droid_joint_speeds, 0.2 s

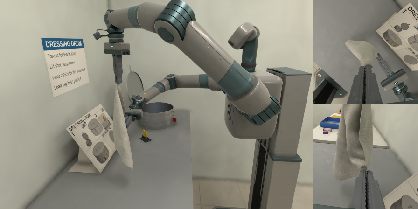R joints 85 36 -100 93 -30 22 -72, 684 34 216, 17 92 -35, 98 -18 1, 3. L joints 137 14 -121 69 -44 91 97, 647 103 506, 5 -1 -100, 81 -59 4, 2. Torso joints 708. Base. Camera 346 956 667, 14 -94 -31, -99 -14 -4

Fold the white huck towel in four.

[-0.45, -0.08, 0.43, 0.06, 0.06, -0.23, -0.26, 0.95, 0.09, -0.13, -0.16, -0.13, 0.22, 0.09, 0.90, 1.00, 0.000, 0.000, 0.000, 0.00]
